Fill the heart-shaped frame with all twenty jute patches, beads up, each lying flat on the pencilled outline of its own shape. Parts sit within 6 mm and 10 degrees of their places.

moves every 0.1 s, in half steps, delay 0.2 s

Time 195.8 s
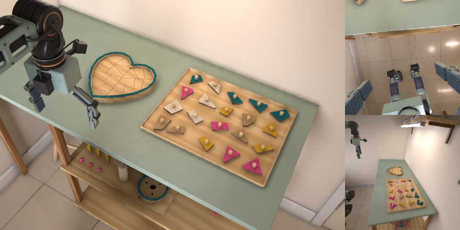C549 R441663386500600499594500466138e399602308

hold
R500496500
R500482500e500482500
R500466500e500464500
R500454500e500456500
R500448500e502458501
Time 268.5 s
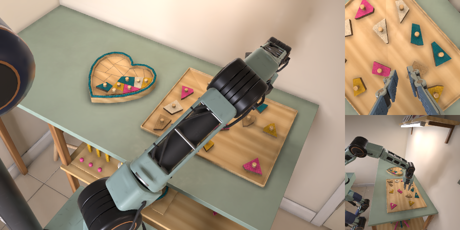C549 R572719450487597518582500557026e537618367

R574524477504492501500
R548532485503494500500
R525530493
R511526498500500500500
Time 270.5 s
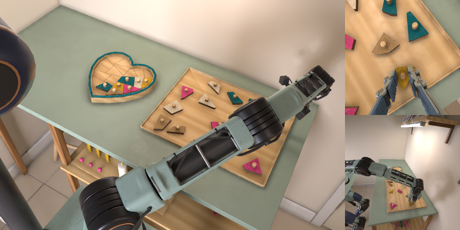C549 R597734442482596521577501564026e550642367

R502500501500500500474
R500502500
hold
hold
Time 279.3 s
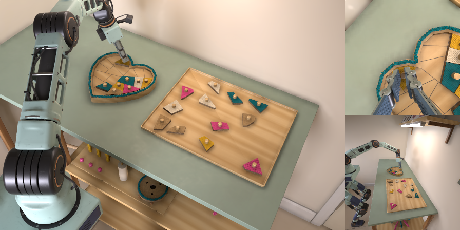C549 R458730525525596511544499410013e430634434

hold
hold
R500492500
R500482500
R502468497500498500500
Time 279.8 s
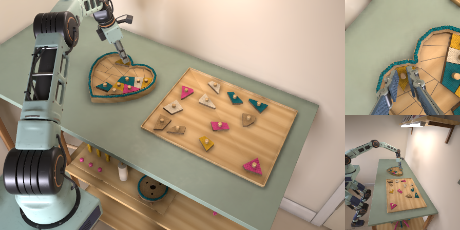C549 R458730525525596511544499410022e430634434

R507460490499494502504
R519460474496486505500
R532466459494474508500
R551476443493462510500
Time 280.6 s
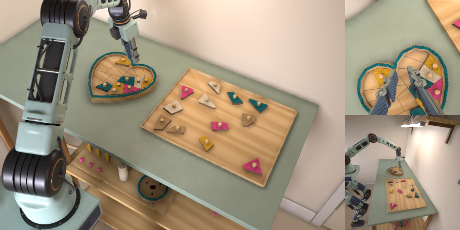C549 R471719511513599511572498431026e442617424

R590502429480438510500
R594502435480438508500
R596502438479440505500
R600500444479440502500
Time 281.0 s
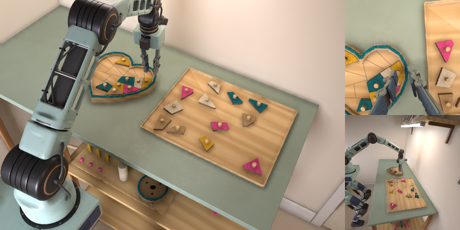C549 R490719494501600501595499470026e459614417

R602500448478440499500
R608500452480438498500
R609498458479438495500
R612500465481440492500
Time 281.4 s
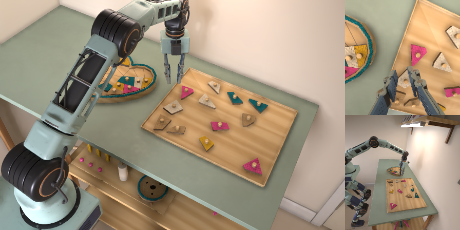C549 R512719482503599486599499516026e472621416

R613500470483440490500
R619500475482438487500
R619500482483438486500
R623498487487440483500
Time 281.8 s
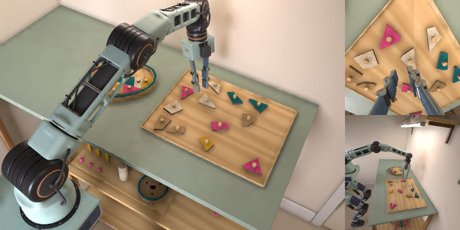C549 R537719474516596477582500558026e479632417

R625498491488438482500
R626500497491440479500
R622502502495442479500
R611508503496448482500
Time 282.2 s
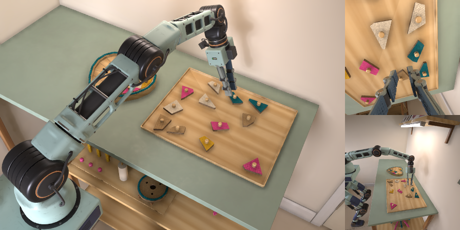C549 R564719471536591479548501588026e485640416

R594518506499456484500
R566530508501468488500
R540532506501480491500
R518526506
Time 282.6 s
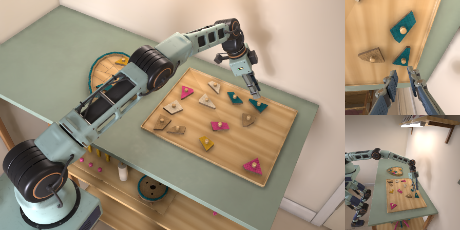C549 R586722471551586492514500599026e491645412

R506520505
R502512501
hold
hold
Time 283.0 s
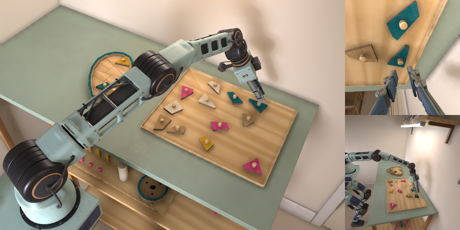C549 R590727472554584496508500600026e493648411

hold
R500506503
R502510501
R502518501
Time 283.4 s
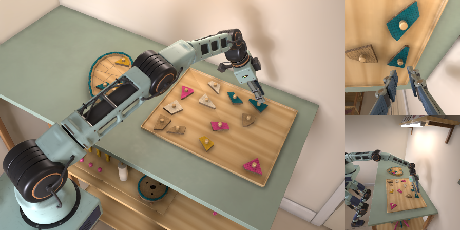C549 R590727472554584496508499600026e493648411

R502522501
R502524501
R500520500
R500512500
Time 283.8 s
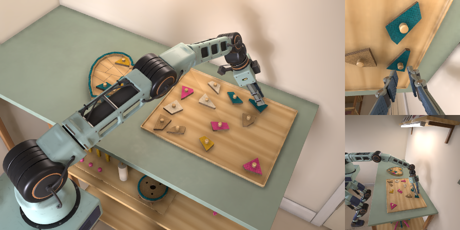C549 R590731472554584496509499600026e494651412

R500508500
R500504500
hold
hold
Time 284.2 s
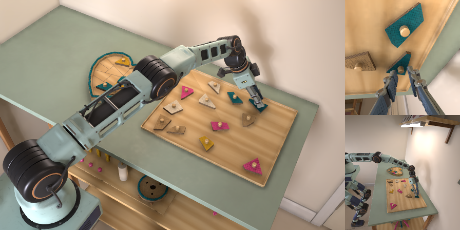C549 R590734472554584496508499600026e494653412

R500500500500500500474
hold
hold
hold
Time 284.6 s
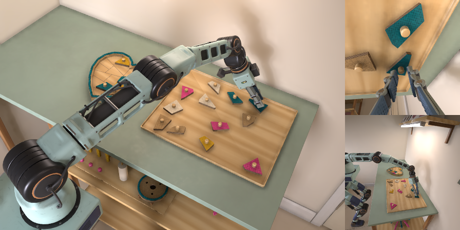C549 R590734472554584496508499600020e494652412

hold
hold
hold
hold
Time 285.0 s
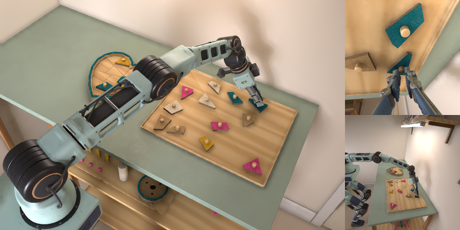C549 R590734472554584496508499600013e494652412

R500488500
R498476499
R488460496500504500500
R473450493500510500500
R443446484499524502500
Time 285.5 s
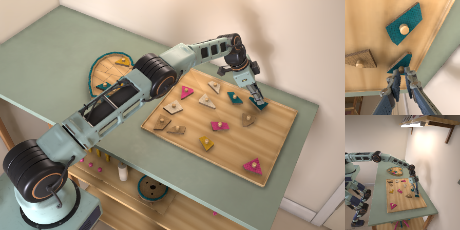C549 R590731472554584496509499600013e494651412

R414450475499536502500
R385462471499550502500
R365476469499562502500e442452522
R355490472496568502500e449478527
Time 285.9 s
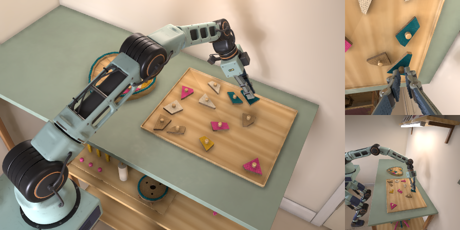C549 R575719468552584486529498596013e487635412

R353498478496570502500
R356502488498572503500
R361502494498572503500
R367504500498572503500
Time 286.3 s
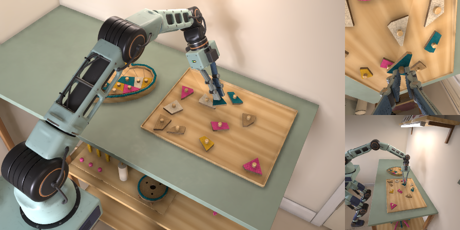C549 R544717463539584462571499571013e475627417

R371504508499570502500
R378502516499570502500
R380502522498570503500
R389502531499570504500
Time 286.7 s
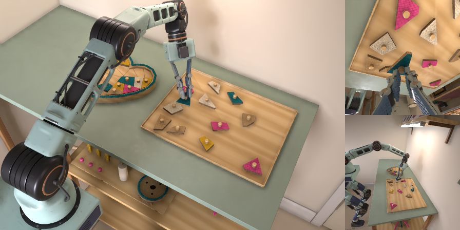C549 R516717463515584448597499526013e468631424

R392502538500572503500
R397502544499572502500
R402502550499570502500
R408502559500570503500
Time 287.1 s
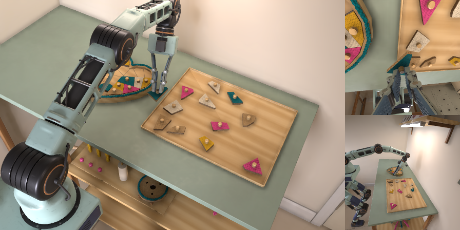C549 R492717470486584447596499473013e466639428

R412500565500570503500
R416502572502570501500
R419502582502572501500
R427500588502570501500
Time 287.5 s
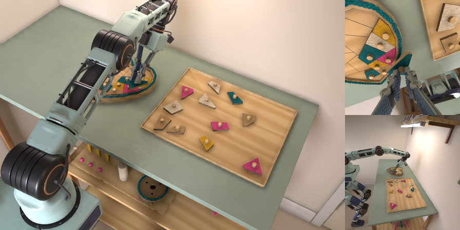C549 R473717483462583460571498429013e466645430

R435502591502568501500
R446504585502560501500
R456508574503550500500
R472516556503536500500
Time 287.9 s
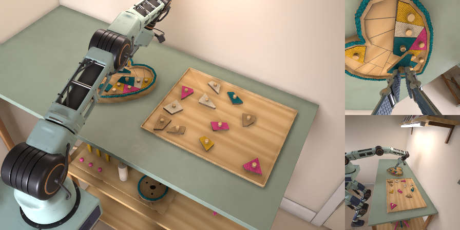C549 R457717501448583482528497404013e464646431

R483522537503522500500
R493522520502512501500
R497516508
R502510501
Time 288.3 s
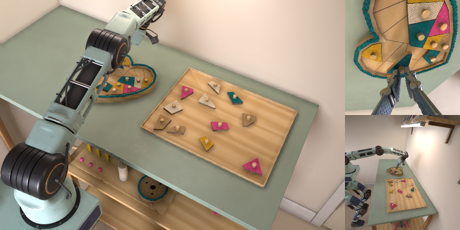C549 R452721511446584495506498400013e462646432

hold
hold
hold
R498504499
R497508498
